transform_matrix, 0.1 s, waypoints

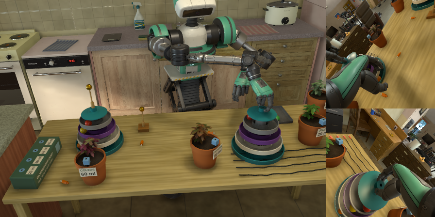R 649 115 237, 0 4 -100, 98 19 1, 22, tips 14 26 124, 22 61 126, 6 65 125, -10 43 56, -22 42 51. L 426 111 179, -1 -1 -100, -70 71 0, 46, tips 15 -16 124, 24 -76 125, 7 -77 126, -10 -40 66, -21 -39 60. Base. Camera 1609 -597 918, -83 21 -51, 27 96 -5
right matrix: -0.190 0.982 0.003 0.649 0.981 0.190 0.042 0.115 0.040 0.011 -0.999 0.237; gripper: 0.022; thumb: 0.014 0.026 0.124; index: 0.022 0.061 0.126; middle: 0.006 0.065 0.125; ring: -0.010 0.043 0.056; little: -0.022 0.042 0.051
left matrix: -0.710 -0.704 -0.006 0.426 -0.704 0.710 -0.006 0.111 0.009 0.000 -1.000 0.179; gripper: 0.046; thumb: 0.015 -0.016 0.124; index: 0.024 -0.076 0.125; middle: 0.007 -0.077 0.126; ring: -0.010 -0.040 0.066; little: -0.021 -0.039 0.060
base: 0.000 0.000 0.000

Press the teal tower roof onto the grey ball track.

right matrix: -0.191 0.982 0.004 0.650 0.981 0.191 0.047 0.116 0.045 0.012 -0.999 0.213; gripper: 0.007; thumb: 0.018 0.067 0.106; index: 0.020 0.040 0.118; middle: 0.005 0.044 0.116; ring: -0.010 0.042 0.057; little: -0.021 0.041 0.051
left matrix: -0.715 -0.699 -0.005 0.427 -0.699 0.715 -0.005 0.111 0.007 0.000 -1.000 0.179; gripper: 0.047; little: -0.021 -0.039 0.059
